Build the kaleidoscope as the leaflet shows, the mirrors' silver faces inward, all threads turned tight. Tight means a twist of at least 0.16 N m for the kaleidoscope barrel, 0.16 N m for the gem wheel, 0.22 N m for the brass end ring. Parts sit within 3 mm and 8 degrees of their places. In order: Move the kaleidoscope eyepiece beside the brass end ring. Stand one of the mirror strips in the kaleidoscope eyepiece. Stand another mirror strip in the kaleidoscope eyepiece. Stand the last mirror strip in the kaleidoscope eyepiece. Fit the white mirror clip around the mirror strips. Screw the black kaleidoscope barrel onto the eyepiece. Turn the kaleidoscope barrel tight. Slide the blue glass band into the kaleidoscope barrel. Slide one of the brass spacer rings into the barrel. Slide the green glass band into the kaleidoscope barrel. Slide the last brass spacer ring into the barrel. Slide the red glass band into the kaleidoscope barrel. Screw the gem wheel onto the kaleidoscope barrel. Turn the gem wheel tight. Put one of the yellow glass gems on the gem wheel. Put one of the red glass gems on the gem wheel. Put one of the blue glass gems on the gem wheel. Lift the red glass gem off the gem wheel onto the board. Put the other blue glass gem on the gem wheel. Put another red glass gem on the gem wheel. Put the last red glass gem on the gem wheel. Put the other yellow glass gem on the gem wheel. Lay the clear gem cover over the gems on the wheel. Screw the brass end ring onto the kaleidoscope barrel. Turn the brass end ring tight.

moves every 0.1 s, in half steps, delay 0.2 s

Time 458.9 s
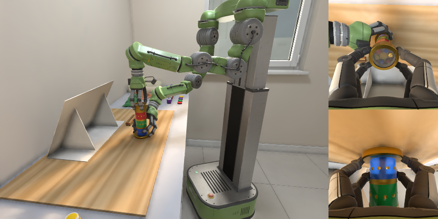C520 R468605455463562430588499453079t518452646i518547646m482524645r482476645e548558549 L468569457500600500465500406052t520535646i518467646m482470646r482532646e544519468

Rt500507500i500486499m500506501r500495501e500494498 L501502496500612500500e496508499
Rt500506500i500487500m500506501r500495501 L501502494498612500500
Ri500489500m500505501r500495501 L501502496498612500500e498498500
Rt500505500m500504500r500496500 L501502496498612500500e500504498
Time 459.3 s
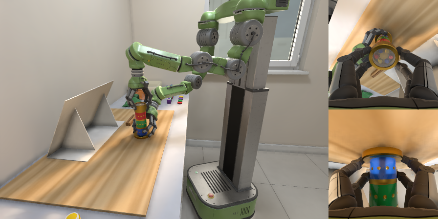C520 R468605455463562430588499453080t518451646i518547646m482528646r482472646e548557549 L468569457500600501407500463052t519535646i518467646m482470646r482532646e544518468

L499502496498612502500e498504498
Rt500507501i500487500m500499500r500501500 L499502496500612502500e500502498
Rt500511500i500481499m500493499r500506499 L499502496500610500500e500502498
Rt500515499i500476497m500488497r500512497 L499502496498610500500e498502498
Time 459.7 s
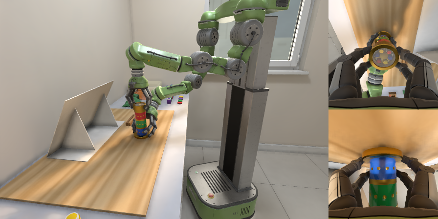C520 R468605455463561430588499453080t518451646i518547647m482533646r482468646e548558549 L469569457500600501411500545052t519535646i518467646m482470646r482532646e544518468

Rt500516499i500476497m500489497r500511497 L500502498498604500500e498502500
Rt500513500i500480498m500497500r500503500 L500502498500586500500e500504500
Rt500511500i500483499m500503502r500498501 L500500498500562502500t499480495i501530491m501529490r501471491
Rt500509500i500486499m500505501r500496501 L498498498500530502500t500497499i500506499m500505499r500495499
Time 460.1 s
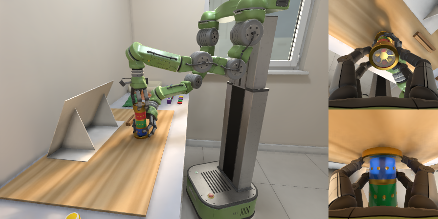C520 R468605455463562430588499453079t518451647i518546646m482524644r482475645e548558549 L469569457501600500470500595052t519535646i518467646m482470646r482533646e544518468

Rt500507500i500488499m500505501r500495501 L498496500t500501500i500499500m500499500r500501500
Rt500506500i500489500m500505501 Lt500501500i500499500m500499500
Ri500490500m500504501r500496501 L500496500498488500500t500501500i500499500m500499500r500501500
Ri500489500m500502500r500498500 L500496500498464500500t500502500i500498500m500498500r500501500
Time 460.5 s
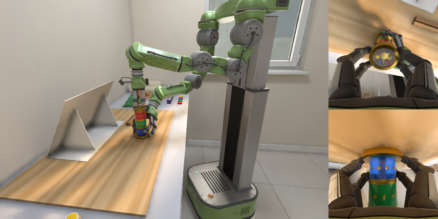C520 R468605455463562430588499453080t518451647i518547646m482529646r482471646e548558549 L469569456500600501490499599056t520537646i518465646m482468646r482535646e544518468

Rt500508500i500486499m500498499r500502499 L500496500500436500500t500506500i500493500m500490500r500506500
Rt500511500i500483499m500495499r500506499 L500496500500408500500t499506500m500488500r500506500
Rt500512500i500480499m500493499r500508499 L500498500500392500500t499502500m500492500r500506500
Rt500511500i500482499m500496500r500504500 L500500502500388500500m500498500r500502500
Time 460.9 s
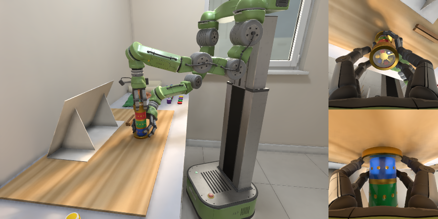C520 R467605455463562430588499453080t518451647i518547646m482530646r482470646e548558549 L468569456500600500457500590064t520542646i518461646m482462646r482539646e543520468

Rt500509500i500485499m500501500r500499500 L502498502498388500500
Rt500508500i500487499m500504500r500496500 L502498502498388500500
Rt500506500i500488500m500506501r500495501 L502500502500390500500
Ri500489500m500505501r500495501 L502498500500390500500
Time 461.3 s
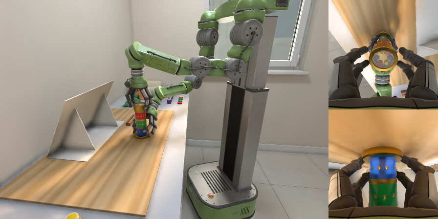C520 R467605455463562430588499453080t518451647i518547646m482527645r482474646e548558549 L468569456500600500404500528068t519542646i518458646m482458646r482543646e542525468

Ri500490500 L502498500500388500500
Rt500508500i500486499m500498499r500501499 L502498502500388500500e496508499
Rt500510500i500483499m500494499r500505499 L502498502500388500500e496500501
Rt500512499i500480498m500492498r500507498 L500498502500390500500e496498501
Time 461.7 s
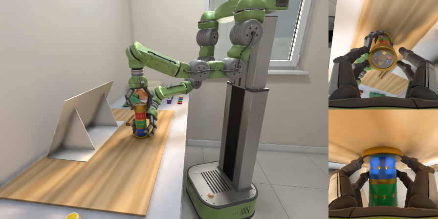C520 R467605455463562430588499453080t518451647i518547646m482532646r482469646e548558549 L468569456500600500416500446068t519542646i518458646m482458646r482543646e542529467

Rt500512500i500481499m500495499r500505499 L500500502500390500500e498500500
Rt500506500i500490500m500506501r500495501 L502498502500388500500e496498501
Rt500504500i500492500m500510502r500492502 L502498502500388500500e498498498
Rr500492501 L502498500500388500500e498498498
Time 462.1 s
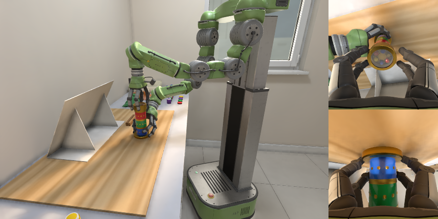C520 R468605455463562430588499453079t518451646i518547646m482525645r482474645e548558549 L468569456500600500484500401068t519542646i518458646m482458646r482543646e542529467

Ri500491500m500503500r500496500 L502500502500388500500e496500499
Rt500509500i500485499m500495499r500504499 L502498502500388500500e498500498
Rt500513500i500479498m500489498r500511498 L502498502500388500500e498500498
Rt500519499i500471496m500483496r500518496 L502498500500390500500e498498498
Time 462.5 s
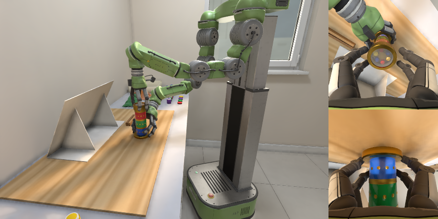C520 R467605455463562430588499453080t518450646i518547646m482534646r482466646e548558549 L468569456500600500563500423068t519542646i518458646m482458646r482543646e542529467

Rt500517499i500474497m500489497r500511497 L502498500500390500500e498498498
Rt500511500i500482499m500503501r500498501 L500498502500388500500e498500498
Rt500504500i500492500m500513502r500488502 L502500502500394500500
Rr500489502e498502498 L502498502500414500500e498500500
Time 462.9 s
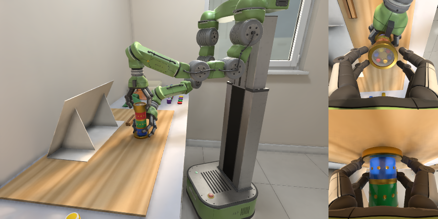C520 R467605455463562430588499453079t518452646i518546646m482523644r482476645e548558549 L468569456500600500600500496068t519542646i518458646m482458646r482543646e541529467

Rt500504500m500508501r500493501 L502500500500440500500t500495500i500505500m500505500r500495500
Rt500507500i500488500m500499500r500501500 L502502502500470500500
Rt500512500i500481499m500491499r500509498 Lt500495500i500505500m500505500r500495500
Rt500518499i500473496m500482496r500517496 Lt500500501i500505500m500505500r500495500
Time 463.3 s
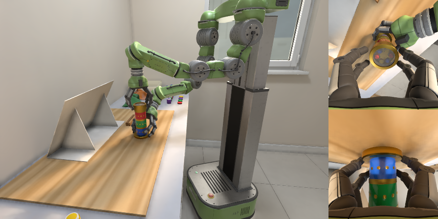C520 R467605455463562430588499453080t518450646i518547646m482535646r482466647e548558549 L468569456500600500587499550063t519540646i518460646m482460646r482541646e541529467

Rt500520499i500470496m500482496r500517496 Li500505500m500505500r500495500
Rt500516499i500475497m500493498r500506498 Li500505500m500505500r500495500
Rt500510500i500484499m500506501r500496501 Li500499500m500505500r500500501
Rt500504500i500492500m500513502r500488502 Li500499500m500505500
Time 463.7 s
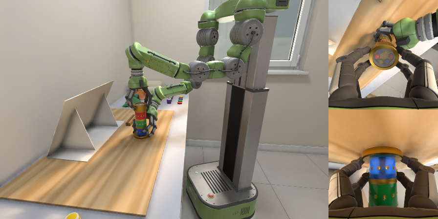C520 R468605455463562430588499453079t518452646i518546646m482523644r482476645e548558549 L468569456500600500586500551058t519539647i518465646m482466646r482536646e541529467

Rr500490502 Lt500496499i500506499m500505499r500494499
Rt500504500i500492500m500507501 L502500500500510500500t500482496i500525494m500523493r500475493
Rt500507500i500488500m500499500r500502500 L502502500500536500500t500470492i500541485m500539484r500459485
Rt500511500i500481499m500491499r500509498 L502502502500562500500t500466488i500546479m500545478r500453479
